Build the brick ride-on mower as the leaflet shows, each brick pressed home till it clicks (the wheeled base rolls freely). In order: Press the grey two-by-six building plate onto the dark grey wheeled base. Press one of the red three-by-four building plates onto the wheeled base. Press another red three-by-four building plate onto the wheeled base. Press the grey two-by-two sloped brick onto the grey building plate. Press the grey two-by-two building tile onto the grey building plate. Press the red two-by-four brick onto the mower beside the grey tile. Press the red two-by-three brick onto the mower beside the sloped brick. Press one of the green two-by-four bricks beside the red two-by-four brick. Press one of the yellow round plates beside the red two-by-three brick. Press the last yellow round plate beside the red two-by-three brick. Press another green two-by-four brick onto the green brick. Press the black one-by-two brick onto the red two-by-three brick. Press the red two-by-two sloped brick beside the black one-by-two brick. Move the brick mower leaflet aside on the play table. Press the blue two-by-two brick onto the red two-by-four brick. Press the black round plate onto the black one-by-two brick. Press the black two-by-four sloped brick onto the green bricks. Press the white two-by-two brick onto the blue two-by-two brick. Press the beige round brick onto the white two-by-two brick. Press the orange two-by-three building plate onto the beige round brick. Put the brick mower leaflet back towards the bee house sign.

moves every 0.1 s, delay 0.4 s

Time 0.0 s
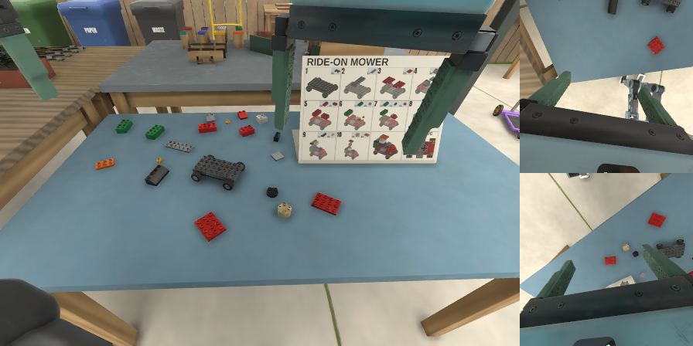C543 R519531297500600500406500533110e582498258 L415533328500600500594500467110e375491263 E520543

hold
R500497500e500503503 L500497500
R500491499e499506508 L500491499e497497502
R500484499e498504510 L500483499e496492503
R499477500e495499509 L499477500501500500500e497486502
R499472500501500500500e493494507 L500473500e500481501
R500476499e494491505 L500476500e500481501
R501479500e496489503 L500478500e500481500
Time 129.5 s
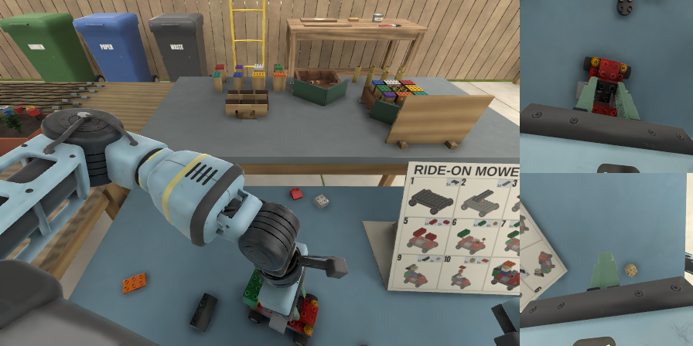C543 R585611262501600500486500401000e637542207 L518623287527596488460500409031e433552321 E520543

L500495500
L500487500
L500476506501501501500
L501466515502504504500
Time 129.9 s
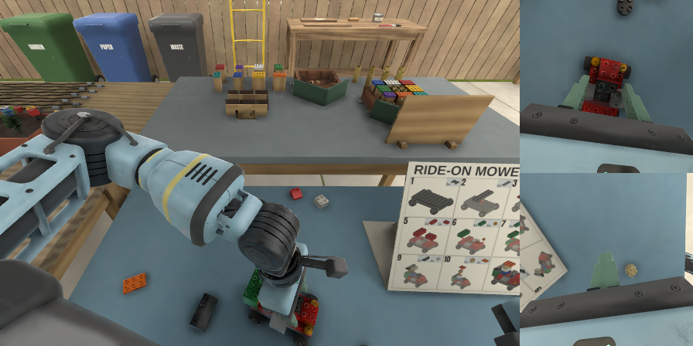C543 R585611262501600500486500401000e637542207 L518623287527596488459500409055e433552321 E520543

L503470532504508508500
L506487550507513513500e521478500
L507501561509516516500e529486499
L507507566511517516500e535490497
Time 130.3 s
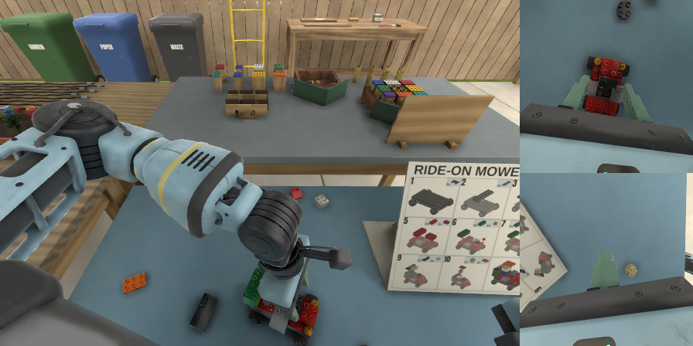C543 R585611262501600500486500401000e638542207 L519611292523597490456501410055e433546322 E520543

L507509568513518515500
L507509568514518514500
L508509568515517513500
L509508570516517512500e537503491
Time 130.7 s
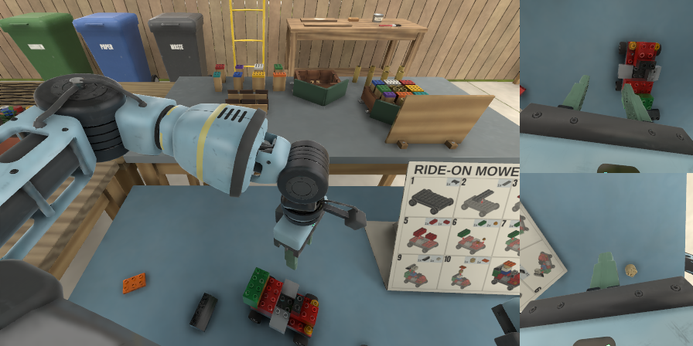C543 R585611262501600500486500401000e637542207 L521611315502600498438500421055e444539321 E520543

L509509570517517512500e536507489
L510508570518518510500e533511488
L509515560516516508500e530519488
L507525546513512505500e526526489
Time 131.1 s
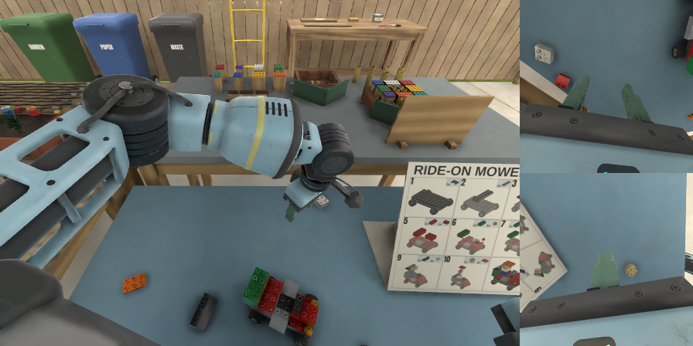C543 R585611262501600500486500401000e637542207 L524615344484597520420499440055e460540318 E520543

L505531528509507503500
L503527513
L501519504502502500500
hold
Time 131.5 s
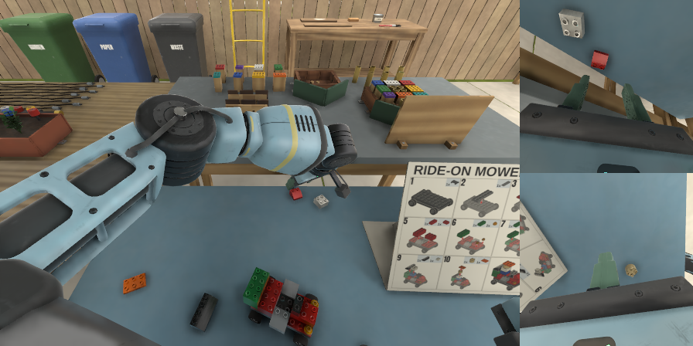C543 R585611262501600500486500401000e637542207 L527621370479587544409499459055e473548313 E520543

hold
hold
L501509499
L502518499
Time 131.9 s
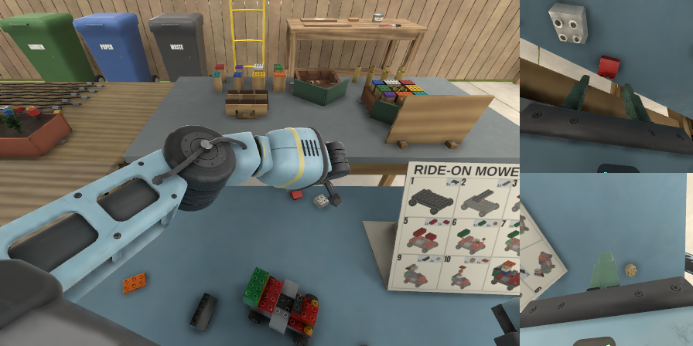C543 R585611262501600500486500401000e637542207 L528629373480585548408500462055e476554311 E520543

L501520499
L500517500
L500510500
hold
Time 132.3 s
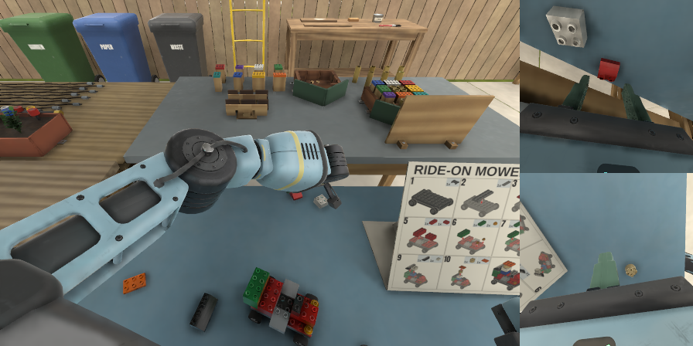C543 R585611262501600500486500401000e637542207 L529634373480585548408500462055e478557309 E520543

hold
hold
L500500500500500500460
L500500500500500500460
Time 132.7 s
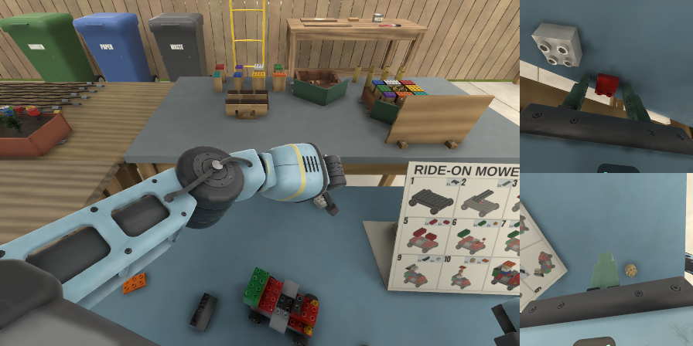C543 R585611262501600500486500401000e637542207 L528637373480585548407500462055e479561308 E520543

L500500500500500500460
L500500500500500500460
hold
hold
L500499500
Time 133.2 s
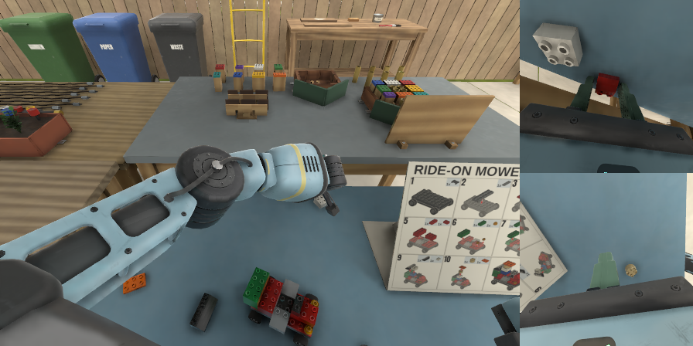C543 R585611262501600500486500401000e637542207 L528637373480585548407500462031e479561308 E520543

L500491499500499500500
L500482495500498500500
L498478477500494500500e489474511
L496479457500489500500
L495480443500486501500
L495482436499484501500e496479503
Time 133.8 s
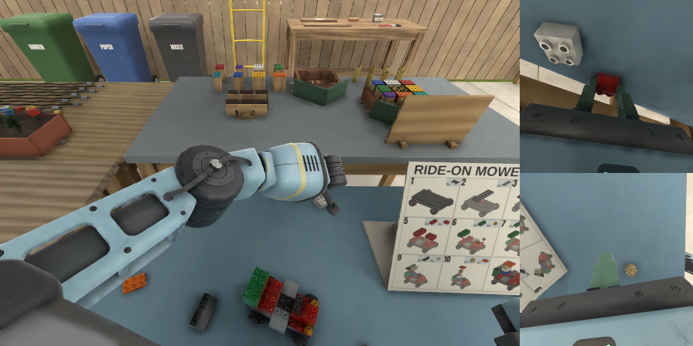C543 R585611262501600500486500401000e637542207 L529633372480585548408500461031e478558309 E520543

L495483432499483500500e501483501
L495484431499482500500e505486498
L495485431499482501500e507490496
L496484431499482501500e511492494
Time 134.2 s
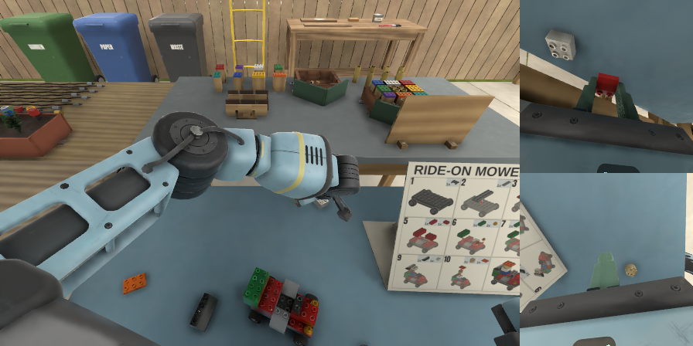C543 R585611262501600500486500401000e637542207 L527625350471585544417501444031e473546313 E520543

L495484431500482501500e513496493
L496483431500482501500e513497492
L496485432499483500500e516495490
L496488436499484500500e519488487
